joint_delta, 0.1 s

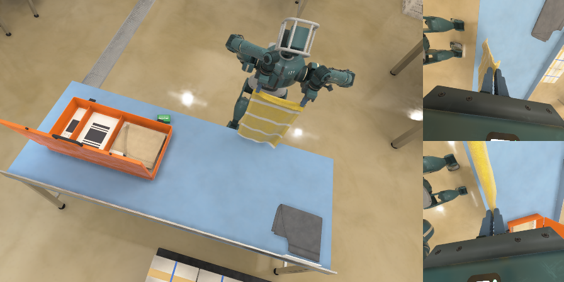R joints 142 23 -104 69 -53 109 -41, 445 -139 530, 13 0 -99, 99 -3 13, 4. L joints 139 20 -99 66 124 -110 -42, 452 113 531, 14 -1 -99, 99 -3 14, 6. Torso joints 399. Base. Camera 1447 -297 1599, -50 0 -87, -25 96 14

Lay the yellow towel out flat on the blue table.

R500499500499499499500496 L500501500500500500499501 B487471499
